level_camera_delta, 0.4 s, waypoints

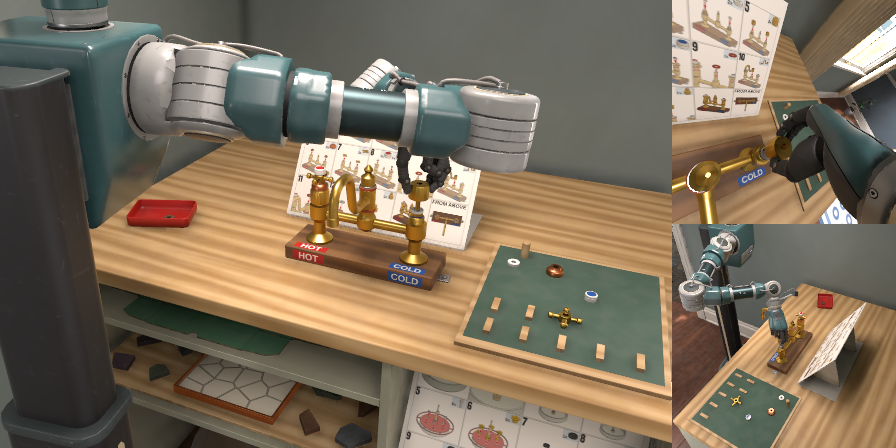R 163 464 1095, -1 100 -1, 92 1 38, 30, tips 16 24 124, 24 69 125, 6 69 125, -10 43 56, -22 42 51. Base. Camera 1512, 1 45 89, 100 -2 0

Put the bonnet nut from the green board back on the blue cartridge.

R500510500500500500485t501517496i499491498m500493498r500500500l501500500 B500500500
